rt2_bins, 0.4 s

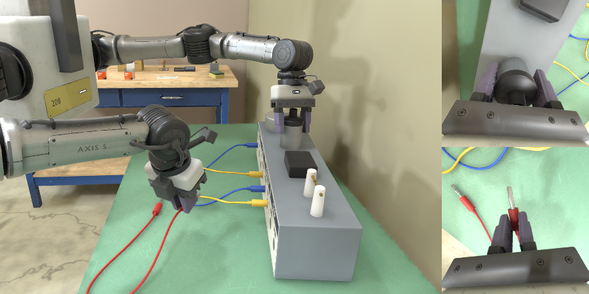R 492 -273 904, 11 33 -94, 95 -32 0, 14. L 695 -25 986, 8 -24 -97, -95 -31 0, 52. Base. Camera 660 -810 1253, -16 91 -39, 98 18 1

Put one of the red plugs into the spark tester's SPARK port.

0 151 111 134 128 127 68 255 128 128 128 128 128 128 141 128 128 128
